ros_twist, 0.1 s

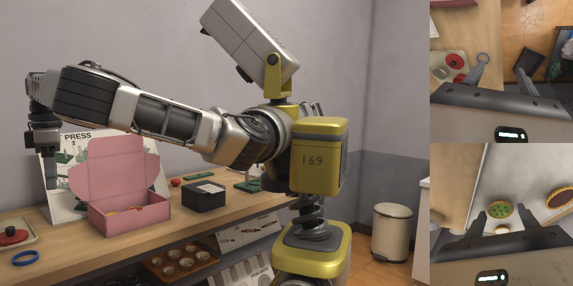R 308 -737 31, 10 -33 -94, 96 28 0, 68. L 461 342 220, 0 0 -100, -78 63 0, 68. Base. Camera -198 823 434, 45 -88 -18, -89 -45 0

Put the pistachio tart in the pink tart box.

right_twist: {linear: {x: 0.000, y: 0.000, z: 0.000}, angular: {x: 0.00, y: 0.00, z: 0.00}}
right_gripper: {position: 0.068}
left_twist: {linear: {x: 0.000, y: 0.000, z: 0.000}, angular: {x: 0.00, y: 0.00, z: 0.00}}
left_gripper: {position: 0.068}
cmd_vel: {linear: {x: 0.000, y: 0.000}, angular: {z: 0.00}}
